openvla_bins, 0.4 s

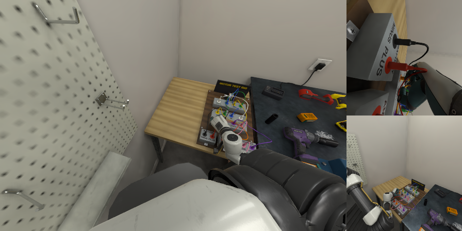R 291 39 720, 54 -14 83, -68 -65 33, 9, tips 18 29 106, 18 64 108, 6 43 75, -10 40 66, -21 39 59. Base. Head -22 53. Camera 666, 0 -59 -81

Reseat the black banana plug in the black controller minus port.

119 133 125 128 128 128 26 128 128 128 128 128 128 128 128 128 128 128 128 128 128 128 128 128 128 128 128
